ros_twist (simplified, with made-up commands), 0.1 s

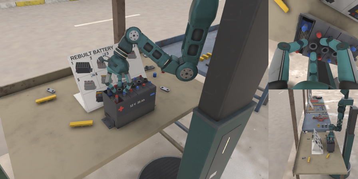R 238 258 179, 0 0 -100, -5 -100 0, 40, tips 0 -26 152, 26 15 153, -26 15 153. Base. Camera -393 582 664, 69 -44 -57, -54 -84 1

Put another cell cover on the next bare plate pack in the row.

twist: {linear: {x: 0.028, y: -0.022, z: 0.147}, angular: {x: 0.01, y: -0.01, z: -0.17}}
gripper: {position: 0.039}
thumb: {thumb_x: 0.000, thumb_y: 0.000, thumb_z: 0.000}
index: {index_x: -0.011, index_y: -0.015, index_z: -0.005}
middle: {middle_x: 0.008, middle_y: -0.010, middle_z: 0.007}
cmd_vel: {linear: {x: 0.000, y: 0.000}, angular: {z: 0.00}}
